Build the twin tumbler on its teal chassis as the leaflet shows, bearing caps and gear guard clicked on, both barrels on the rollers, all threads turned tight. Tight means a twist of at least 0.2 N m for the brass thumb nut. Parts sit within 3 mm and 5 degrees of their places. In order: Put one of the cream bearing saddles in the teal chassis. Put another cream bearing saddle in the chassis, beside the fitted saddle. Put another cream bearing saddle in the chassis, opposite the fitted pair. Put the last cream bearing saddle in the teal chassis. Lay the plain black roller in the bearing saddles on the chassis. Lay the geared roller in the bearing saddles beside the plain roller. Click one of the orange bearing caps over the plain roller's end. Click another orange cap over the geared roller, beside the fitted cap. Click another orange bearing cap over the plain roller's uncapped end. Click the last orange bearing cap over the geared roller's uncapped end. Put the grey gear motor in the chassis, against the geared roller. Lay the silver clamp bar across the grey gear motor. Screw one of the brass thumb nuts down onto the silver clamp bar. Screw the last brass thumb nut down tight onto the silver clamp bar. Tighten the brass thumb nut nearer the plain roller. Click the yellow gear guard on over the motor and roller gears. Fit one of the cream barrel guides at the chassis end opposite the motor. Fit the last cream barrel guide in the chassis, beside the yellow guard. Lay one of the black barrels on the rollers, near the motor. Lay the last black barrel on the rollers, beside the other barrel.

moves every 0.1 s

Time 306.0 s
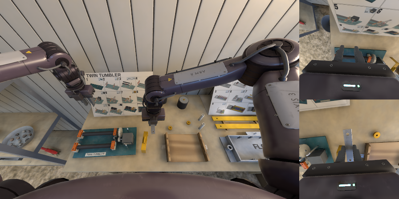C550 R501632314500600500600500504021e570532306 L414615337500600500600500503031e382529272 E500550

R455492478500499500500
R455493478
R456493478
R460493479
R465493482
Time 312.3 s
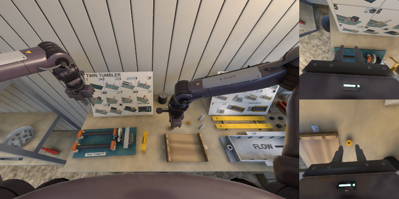C550 R532643318500600500495500600036e590531298 L414614337500600500600500503031e381529272 E500550

R501507499
hold
hold
hold
R500505499500500500504
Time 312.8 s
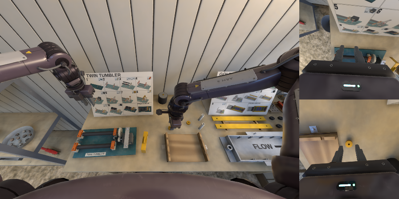C550 R532645319500600500495500600036e589532299 L414615337500600500600500503031e382529272 E500550

R500511499e499514504
R501516499e501520504
R501518498e503523503
R501514499e503521502
R501509499e502514501
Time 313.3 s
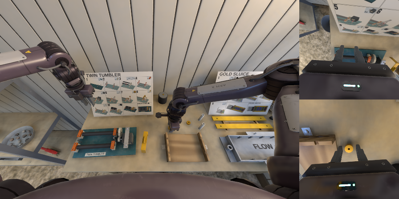C550 R532653318500600500495500600040e590541300 L414614337500600500600500503031e381529272 E500550

R501504498e500507501
R501501499
hold
hold
R500499499500500500460
hold
